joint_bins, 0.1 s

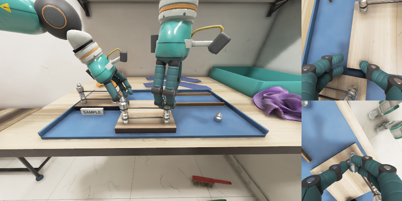R joints 101 47 -72 115 -93 89 120, 404 -48 92, 0 0 -100, -87 49 0, 8, tips 0 -14 145, 12 7 145, -12 17 147. L joints 84 63 -69 111 -106 53 -109, 515 80 51, 25 -43 -87, -97 -7 -25, 27, tips 0 22 146, 12 -22 147, -12 -22 147. Torso joints 422. Base. Head -1 28. Camera 192 -2 202, 89 -1 -46, -1 -100 0

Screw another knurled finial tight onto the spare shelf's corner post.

128 128 128 128 128 128 128 27 128 127 128 128 129 128 128 129 128 128 128 128 128 128 128 128 63 128 128 128 128 128 128 128 128 128 128 128 128 128 128 128
